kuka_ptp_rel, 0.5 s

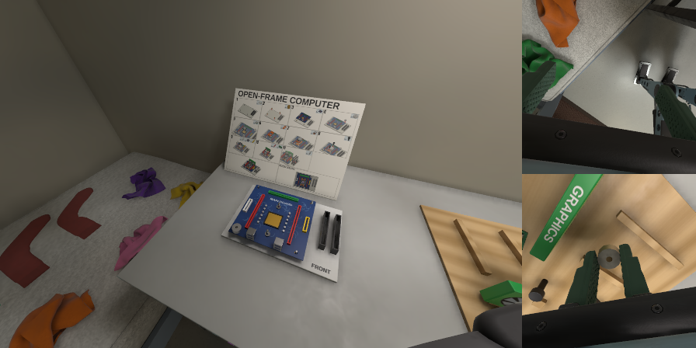R joints 115 116 -76 121 96 -95 -106, 267 -565 112, 0 -1 -100, 93 37 0, 24. L joints 126 94 -85 124 -85 98 -150, 358 460 102, -1 0 -100, 0 -100 0, 110. Torso joints 334. Base. Camera 220 -15 442, 74 -13 -66, -17 -99 0

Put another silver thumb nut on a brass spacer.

R: PTP_REL {A1 -2.62, A2 -14.43, A3 5.17, A4 8.86, A5 1.43, A6 -1.30, A7 3.95}
R: GRIP(17.9)
